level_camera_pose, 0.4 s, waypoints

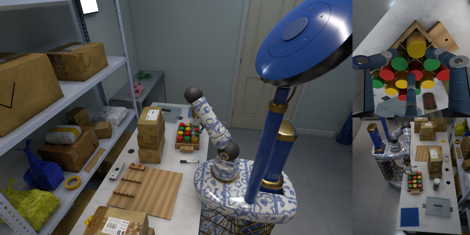R 115 907 1137, -1 100 2, -99 0 -14, 57, tips 0 -36 147, 31 18 147, -32 18 146. Base. Camera 1041, -2 56 83, 100 3 0
R529727534499600502401500486057t500500500i500500500m500500500 B500500500

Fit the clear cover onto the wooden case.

B497453500
